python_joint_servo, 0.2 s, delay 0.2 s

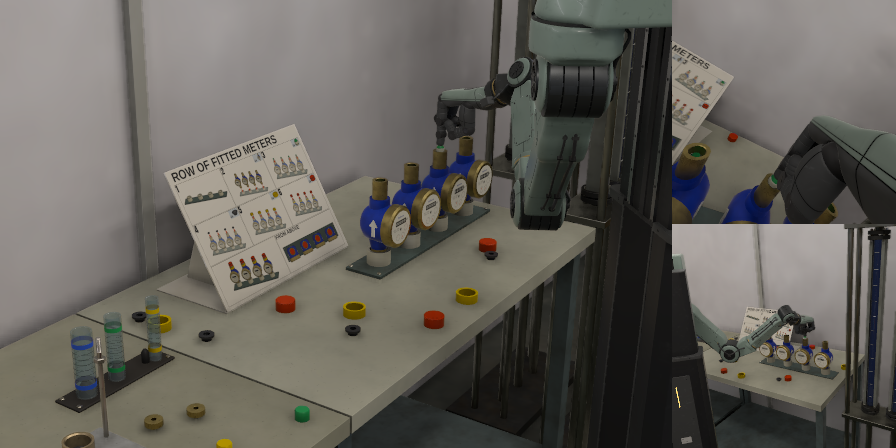R joints 103 35 93 42 -87 -32, 94 -677 224, 27 -22 -94, 52 -78 34, 0, tips 27 53 97, 23 57 149, 8 52 90, -13 48 80. Torso joints 650. Base. Camera 752 1593 941, -17 -92 -37, -98 18 0
arm.servo_j([1.804, 0.615, 1.622, 0.733, -1.511, -0.559])
arm.gripper.move(0.000)
arm.move_thumb(0.027, 0.053, 0.097)
arm.move_index(0.023, 0.057, 0.149)
arm.move_middle(0.008, 0.052, 0.090)
arm.move_ring(-0.013, 0.048, 0.080)
torso.move(0.650)
base.move(0.000, 0.000, 0.000)

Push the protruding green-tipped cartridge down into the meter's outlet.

arm.servo_j([1.803, 0.593, 1.597, 0.732, -1.481, -0.588])
arm.move_thumb(0.028, 0.053, 0.097)
arm.move_index(0.023, 0.058, 0.149)
